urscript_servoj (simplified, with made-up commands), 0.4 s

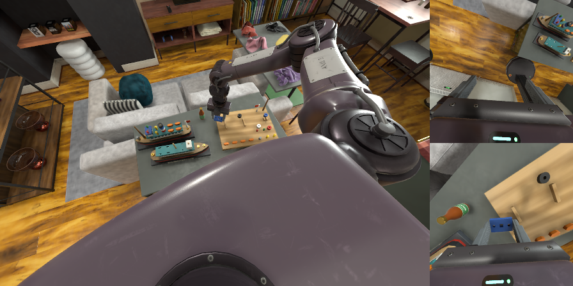R joints 84 46 -118 83 -57 0 -5, 494 -294 86, 0 0 -100, -73 -68 0, 48. L joints 12 139 3 118 -77 50 120, 348 383 499, 0 0 -100, 0 -100 0, 110. Torso joints 874. Base. Head -31 65. Camera 107 -32 745, 36 -22 -90, -52 -85 0
right: servoj([1.4729, 0.8004, -2.0663, 1.4542, -0.9977, -0.0083, -0.0796])
right: rq_move(144)
left: servoj([0.2043, 2.4244, 0.0521, 2.0642, -1.3481, 0.8663, 2.0980])
left: rq_move(0)
set_torso([0.874])
set_base([0.000, 0.000, 0.0000])
set_head([-0.5483, 1.1266])

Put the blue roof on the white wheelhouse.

right: servoj([1.4537, 0.7150, -1.9099, 1.6566, -1.1642, -0.1192, 0.6863])
right: rq_move(154)
left: servoj([0.2034, 2.4277, 0.0535, 2.0603, -1.3498, 0.8701, 2.0948])
set_torso([0.873])
set_base([0.000, 0.000, 0.0001])
